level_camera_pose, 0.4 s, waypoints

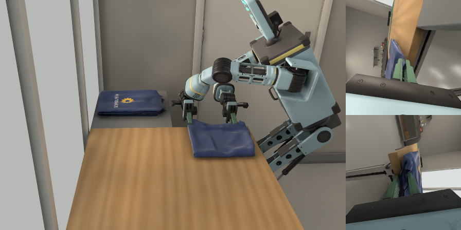R 336 873 1635, 7 25 -96, 1 -97 -25, 23. L 110 861 1621, 6 25 -97, -2 97 25, 7. Base. Camera 874, 1 45 89, 100 -3 0
R584718659507525404501403475023 L527715655506525403498597525007 B500500500

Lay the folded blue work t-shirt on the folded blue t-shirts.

R584717658507525403502403475011 L527715655506527404498596527005
